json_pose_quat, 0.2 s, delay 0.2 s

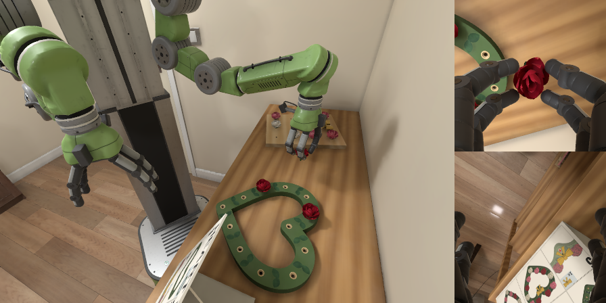R 387 -106 209, 0 0 -100, 31 95 0, 126, tips 18 -74 147, 18 74 147, -18 74 147, -18 -74 147. L 426 396 117, -1 0 -100, -24 97 0, 25, tips 19 22 145, 18 -19 145, -18 -20 145, -18 20 145. Base. Camera 789 -29 512, -73 34 -58, 48 87 -8
{"right": {"position": [0.387, -0.106, 0.209], "rotation": [0.001, 0.157, 0.988, 0.001], "gripper": 0.126, "thumb": [0.018, -0.074, 0.147], "index": [0.018, 0.074, 0.147], "middle": [-0.018, 0.074, 0.147], "ring": [-0.018, -0.074, 0.147]}, "left": {"position": [0.426, 0.396, 0.117], "rotation": [0.003, 0.121, -0.993, -0.001], "gripper": 0.025, "thumb": [0.019, 0.022, 0.145], "index": [0.018, -0.019, 0.145], "middle": [-0.018, -0.020, 0.145], "ring": [-0.018, 0.020, 0.145]}, "base": [0.000, 0.000, 0.000]}

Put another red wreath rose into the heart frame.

{"left": {"position": [0.508, 0.330, 0.118], "rotation": [0.002, 0.114, -0.993, 0.002], "gripper": 0.010, "thumb": [0.019, 0.019, 0.144], "index": [0.018, -0.014, 0.143], "middle": [-0.018, -0.013, 0.143], "ring": [-0.018, 0.014, 0.143]}}
